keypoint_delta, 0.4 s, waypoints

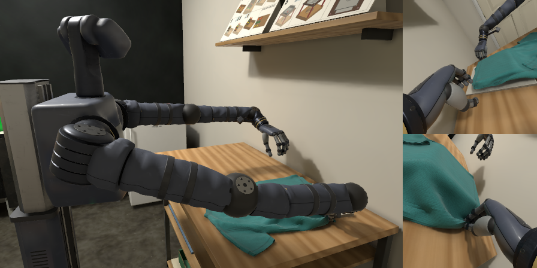R 413 477 739, 25 93 27, 6 -29 95, 0, tips 15 41 125, 22 53 126, 5 47 126, -12 47 121, -27 49 109. L 314 367 1050, 16 92 -35, -50 38 78, 40, tips 15 -19 124, 21 -74 126, 4 -74 126, -13 -74 122, -27 -77 109. Base. Camera 1300, 0 26 97, 100 1 0

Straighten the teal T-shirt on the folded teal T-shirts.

R501489498501502495503499503t505541476i497475488m500489494r500500500l500500500 L500500500498502503503498496t500500500m500501500l500500500 B500500501
